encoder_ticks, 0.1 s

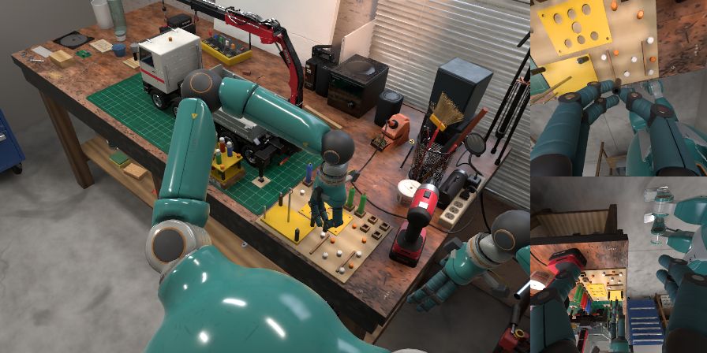R joints 117 100 -61 134 124 -78 -108, 360 -191 990, 4 33 -94, -99 12 0, 110, tips 0 -64 146, 12 63 147, -12 63 147. L joints 150 60 -102 118 -62 74 -33, 407 78 951, 1 1 -100, -39 -92 -1, 1, tips 0 8 146, 12 -14 147, -12 -6 146. Torso joints 367. Base. Camera -227 -184 1735, 60 41 -69, 57 -82 0
3380,3184,1353,3572,3459,1159,814,110,0,-64,146,12,63,147,-12,63,147,3758,2733,890,3394,1348,2893,1675,1,0,8,146,12,-14,147,-12,-6,146,367,0,0,2048

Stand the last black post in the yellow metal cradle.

3381,3183,1353,3572,3458,1158,816,110,0,-64,146,12,63,147,-12,63,147,3777,2834,879,3498,1344,2902,1679,0,0,5,145,12,-9,146,-12,-6,146,366,0,0,2048
